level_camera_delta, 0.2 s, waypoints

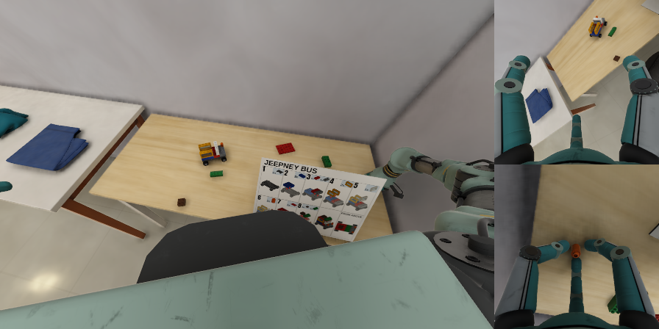R 580 735 363, 0 100 0, -95 0 33, 28, tips 0 -21 146, 19 11 147, -19 10 146. L -511 260 169, 24 66 71, 90 12 -41, 142, tips 0 82 147, 71 -41 147, -71 -41 147. Base. Head -10 56. Camera 756, 0 83 56, 100 0 0

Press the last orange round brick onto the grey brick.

R500500500500500500485t500509501i495497500m508496501 L500500500 B500500500 E499500
